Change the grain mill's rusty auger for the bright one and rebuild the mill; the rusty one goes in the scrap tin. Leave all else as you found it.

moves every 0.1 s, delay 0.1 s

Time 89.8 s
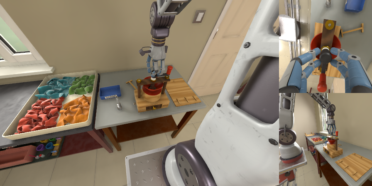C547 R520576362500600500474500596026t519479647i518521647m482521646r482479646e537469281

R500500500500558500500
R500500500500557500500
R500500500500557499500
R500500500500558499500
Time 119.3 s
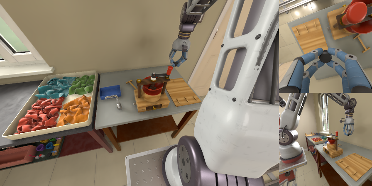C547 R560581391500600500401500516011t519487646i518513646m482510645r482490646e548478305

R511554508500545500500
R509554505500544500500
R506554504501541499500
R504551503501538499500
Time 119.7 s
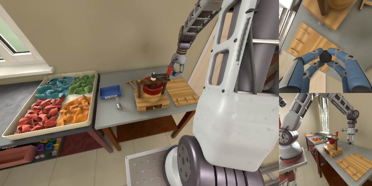C547 R564603394500600499431501572011t519487646i518513646m482510645r482490646e552486317

R503545501501533500500
R502537500500527500500
R501527500500520500500
R500520500500514500500t499509496i500487494m500491496r500509496
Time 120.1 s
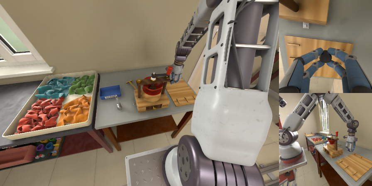C547 R565621395500600499468501595011t519487646i518513646m482510645r482490646e554494327

R500511500501508500500t499507497i500489496m500493498r500506498
R500506500501504500500
hold
R500501500i500489495
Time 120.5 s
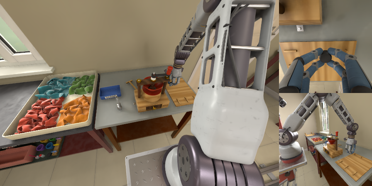C547 R565626395500600500479500598012t519486646i518514646m482510646r482489646e554496330

hold
hold
hold
R500503500
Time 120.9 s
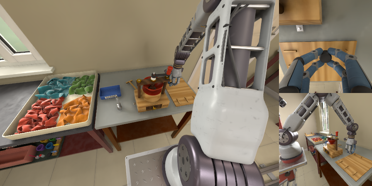C547 R565626395500600500479500598012t519486646i518514646m482510646r482489646e554496330

R500507500
R500514500
R500518499
R500520500
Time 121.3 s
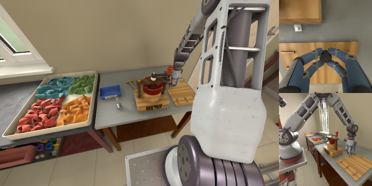C547 R565630395500600500479500598012t519486646i518514646m482510646r482489646e555498331

R500517500
R500513500
R500508499
R500504500
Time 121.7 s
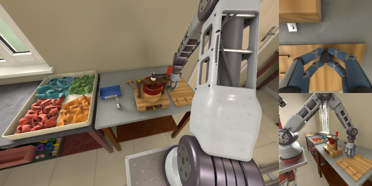C547 R565637395500600500479500598012t519486646i518514646m482510646r482489646e555502335

hold
hold
hold
Rt500504498i500494498m500496498r500503499
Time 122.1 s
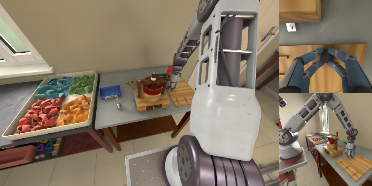C547 R565637395500600500479500598012t519486646i518514646m482510646r482489646e555503335

R500501500t500501500i500499500m500499500r500501500
Rt500499500i500501500m500501500r500499500
hold
Rt500499500i500501500m500501500r500499500
Rt500499500m500502500r500498500
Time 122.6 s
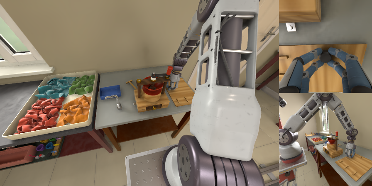C547 R565637395500600500479500598015t519484646i518515646m482511646r482488646e555503335

Rt500495500i500505500m500506500r500494500
Rt499494500i500506500m500510500r500491500
Ri500507500m500511500r500493500
R500499500t500499500i500503500m500505500r500497500
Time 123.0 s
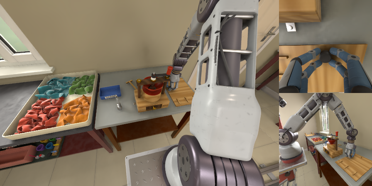C547 R565637395500600500479500598025t518479646i518520646m482518646r482481646e555503335

R500496500t500497500i500504500m500504500r500496500
R500491500t500494500i500506500m500505500r500493500
R500483500t500495500i500504500r500494500
R500475500
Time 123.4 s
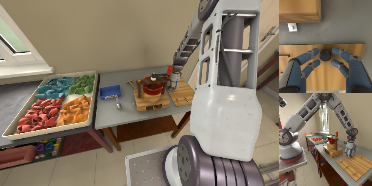C547 R565635395500600500479500598036t518474646i518526646m482525646r482476647e555502334

R499465500
R499456499
R498449498
R496446497499500500500
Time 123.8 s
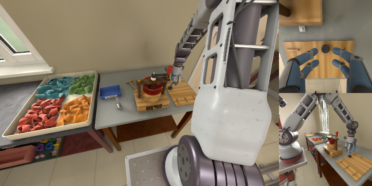C547 R565619394500600501479499598038t518473646i518527646m482527646r482473647e554494327

R494445496
R493445495
R491445492
R488446490
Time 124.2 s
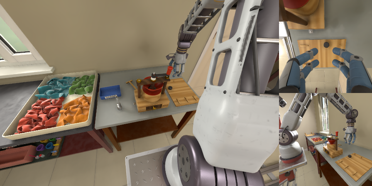C547 R562593392500600500479500598038t518473646i518527646m482527646r482473647e550482312

R485448487
R483450486
R480452482
R476455479
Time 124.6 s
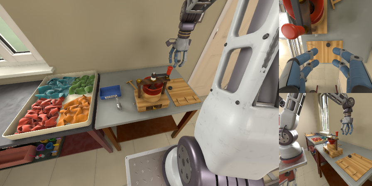C547 R556574387500600500479500598038t518473646i518527646m482527646r482473647e547476302

R472459475
R469464473
R469474472
R470485473
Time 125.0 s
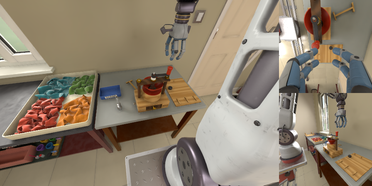C547 R544558376500600500479500598038t518473646i518527646m482527646r482473647e543471287

R474501477
R478514481
R484527487
R490532490
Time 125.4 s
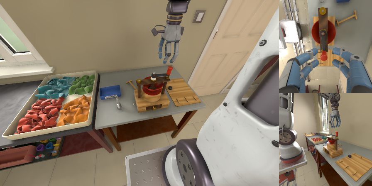C547 R533559367500600500479500598038t518473646i518527646m482527646r482473647e540468278

R495531495
R498523497
R499515499
R499508499
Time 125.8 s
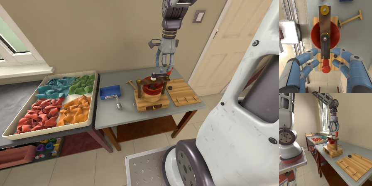C547 R531571365500600500479500598038t518473646i518527646m482527646r482473647e540469280

hold
hold
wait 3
R501503500t500503500i500498500m500498500r500503500
R501506501t500505500i500496500m500496500r500505500
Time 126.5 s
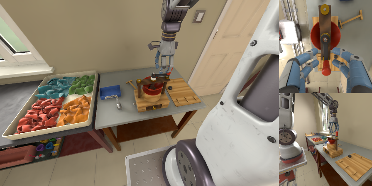C547 R531572365500600500479500598038t518473646i518527646m482527646r482473647e540469281

R501511501500499500500i500496500
R501516501500498500500t500505500i500496500m500496500r500505500
R501518500t500504500i500496500m500496500r500505500
R500518499t500504500i500496500r500505500
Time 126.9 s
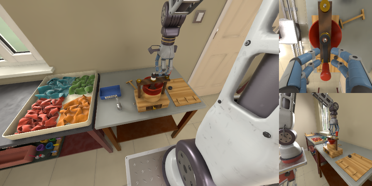C547 R532579365500600500477500597026t518480646i518522646m482522646r482480647e539470284

R500513500t500504500i500496500m500496500r500505500
R500509500t500504500i500496500r500505500
Rt500504500i500496500m500496500r500505500
Rt500504500i500496500m500496500r500505500
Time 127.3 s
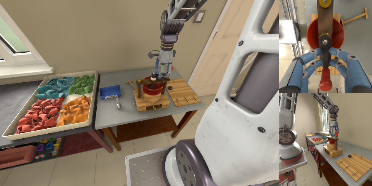C547 R532583365500600500477500597016t518485646i518517646m482518646r482485647e539470286

R500500500t500504500i500496500r500505500
Rt500499500i500499500m500499501r500501500
Rt500506498i500491497m500492497r500509496
Rt500512494i500482492m500483492r500518491
Rt500517492i500476488m500476488r500524487
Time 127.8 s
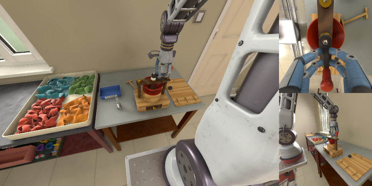C547 R532583365500600500477500597012t518487646i518515646m482515646r482488646e539470286

Ri500477489m500477489
Rm500478490
Rr500523489
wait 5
R500496500
R500491500
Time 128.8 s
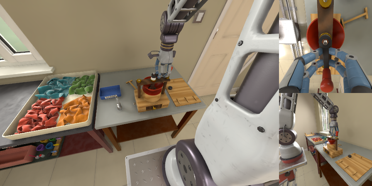C547 R532582365500600500477500597010t518488646i518514646m482515645r482489646e539470286

R500487500
R500484500
R500482501
R500481501
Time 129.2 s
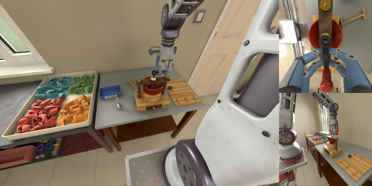C547 R532576365500600500477500597010t518488646i518514646m482515645r482489646e539469282

R500482500
R502483500
R508488500
R515495499
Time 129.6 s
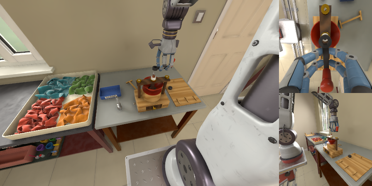C547 R532570365500600500477500597010t518488646i518514646m482515645r482489646e540469280

R526505499
R535513498
R543520498
R547523498
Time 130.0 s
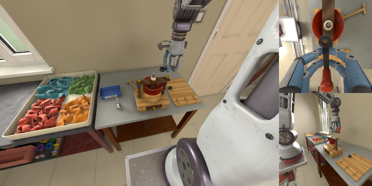C547 R544573364499600500477500597010t518488646i518514646m482515645r482489646e542469280

R549528497500501499500
R547531497
R544536497
R540540498
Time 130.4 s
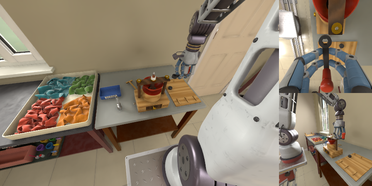C547 R564585363500600500478500598010t518488646i518514646m482515645r482489646e547470286

R534545498
R528549498500501500500
R521552499
R516554499
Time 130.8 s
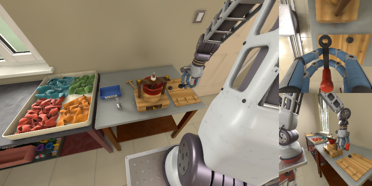C547 R579608363499600500479500598010t518488646i518514646m482515645r482489646e558477301

R511551499
R507545499
R503535499
R502525499
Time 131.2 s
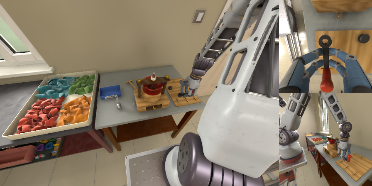C547 R582627363500600499479500598010t518488646i518514646m482515645r482489646e564486314

R501514500
R500507500
R499502500
R500501500
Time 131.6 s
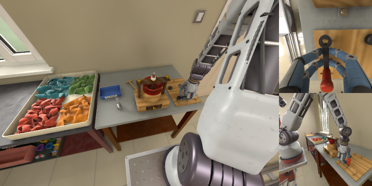C547 R583631362500600500479500598010t518488646i518514646m482515645r482489646e565488317

R500500500
hold
hold
R500502500
R500506500
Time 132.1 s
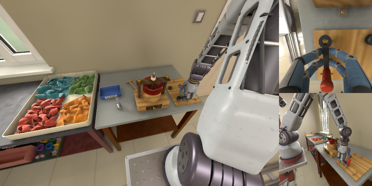C547 R583631362500600500479500598010t518488646i518514646m482515645r482489646e565488317

R500511500500501500500
R500513501
R500512501
R500508500
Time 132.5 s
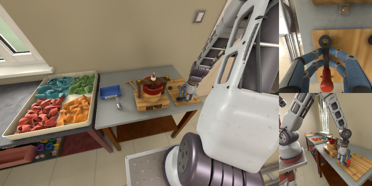C547 R583635363500600500480500598010t518488646i518514646m482515645r482489646e566491320

hold
R500501500
hold
hold
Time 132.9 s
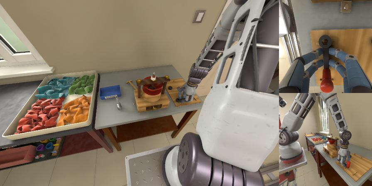C547 R583637363500600500480500598010t518488646i518514646m482515645r482489646e567492321

R500501500t500511495i500482493m500483493r500517493
Rt500504499i500494498m500494498r500506498
Rt500499500i500501500m500501500r500499500
hold
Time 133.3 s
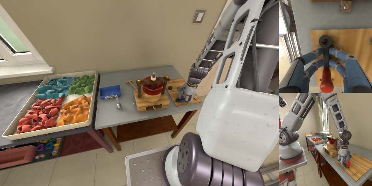C547 R583638363500600500480500598011t518487646i518515646m482515646r482488646e567492321

hold
Rt500499500i500500499m500501500r500500499
Rt500497500i500502500m500503500r500498500
Ri500503500r500497500
R500499500t500499500i500501500m500501500r500499500
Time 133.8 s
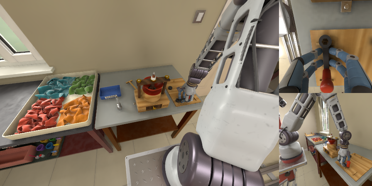C547 R583638363500600500480500598017t518484646i518517646m482518646r482486646e567492321

R500496500t500496500i500504500m500504500r500494500
R500491500t500492500i500507500m500508500r500491500
R499484500500502500500t500489500i500511500m500511500r500488500
R498478499500505500500t500488500i500512500m500512500r500487500
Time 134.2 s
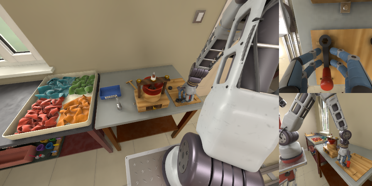C547 R583635363500600500480500598029t518478646i518522646m482524646r482479646e566490319

R495469498500510500500t500491500r500490500
R490463498500515500500
R483458498500519500500m500501500
R478457498500520500500
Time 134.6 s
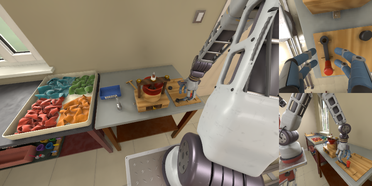C547 R579622362500600500497500600049t518467646i518532646m482534646r482468646e560481308

R474457497500521500500
R471458497500521500500
R468459497500521500500
R466460498500521500500
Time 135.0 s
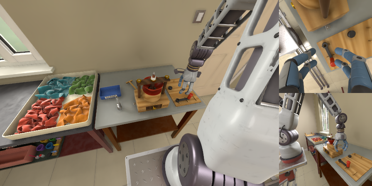C547 R570606361500600500523500597050t518467646i518533646m482533646r482467646e553475298

R465461498500522501500
R463462498500521501500
R462463498500521500500
R461464498499522500500
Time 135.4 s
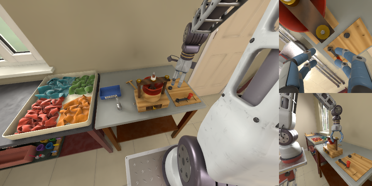C547 R553587360500600501555499584050t518467646i518533646m482533646r482467646e544469282

R460466498499524501500
R458468498500525501500
R458474498500526500500
R461481498500527500500
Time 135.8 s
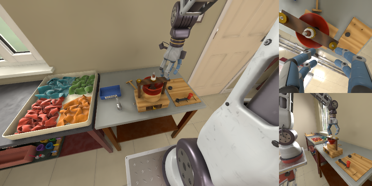C547 R538575359500600500577500564050t518467646i518533646m482533646r482467646e541468276

R468494499500526501500
R475503499500523501500
R484510500500517500500
R490511499500511500500
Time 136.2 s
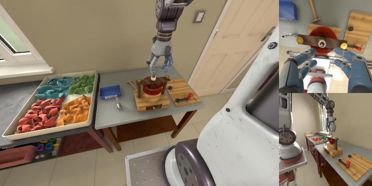C547 R524571358500600500595500532050t518467646i518533646m482533646r482467646e539468275

R496508499500507501500
R498505500
hold
R500501500500500500500
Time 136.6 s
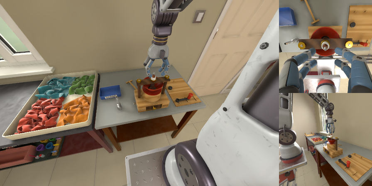C547 R521574358500600500598500521050t518467646i518533646m482533646r482467646e538468276

hold
R500500500
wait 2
R500503500t500503500i500497500m500497500r500503500
R500506500t500505500i500496500m500496500r500504500
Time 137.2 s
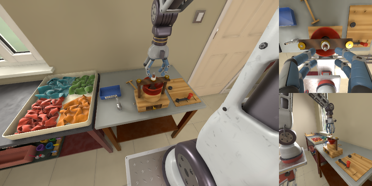C547 R521575358500600500598500521049t518468646i518532646m482533646r482468646e538468277

R500511500
R500516500t500505500i500496500m500496500r500504500
R500519500t500505500i500496500m500496500r500504500
R500518500t500505500i500496500r500504500
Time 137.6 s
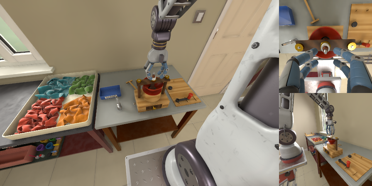C547 R521581358500600500598500521038t518474646i518528646m482528646r482472646e537469280

R500513499t500505500i500496500m500496500r500504500
R500508500t500504500i500496500m500496500r500504500
R500503500t500504500i500496500r500504500
Rt500504500i500496500m500496500r500504500
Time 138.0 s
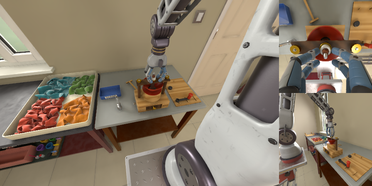C547 R521585358500600500598500521028t518480646i518523646m482524646r482477646e537469282

Rt500504500i500496500r500504500
R500500500t500499500i500501500m500497500r500504500
Rm500497501r500504501
Rm500497501r500504501
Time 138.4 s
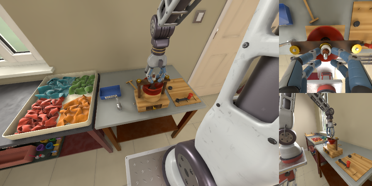C547 R521585358500600500598500521028t518480647i518523646m482520646r482481646e537469282

Rm500496500r500504500
Rm500495500r500506500
Rm500495500r500506500
Rm500495500r500505500
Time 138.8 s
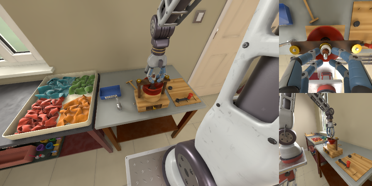C547 R521585358500600500598500521028t518479647i518523646m482516647r482487647e537469282

Rm500495500r500506500
Rm500495500r500506500
Rm500495500r500506500
Rm500495500
